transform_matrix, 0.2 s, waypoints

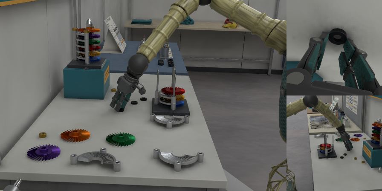R 857 -229 29, 40 -21 -89, 46 89 -1, 32. Base. Camera 637 1351 579, 6 -95 -30, -100 -8 3
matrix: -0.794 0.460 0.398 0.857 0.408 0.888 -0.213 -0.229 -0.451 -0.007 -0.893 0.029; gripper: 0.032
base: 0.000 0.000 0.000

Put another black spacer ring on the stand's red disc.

matrix: -0.794 0.460 0.398 0.856 0.408 0.888 -0.213 -0.229 -0.451 -0.007 -0.892 0.042; gripper: 0.000
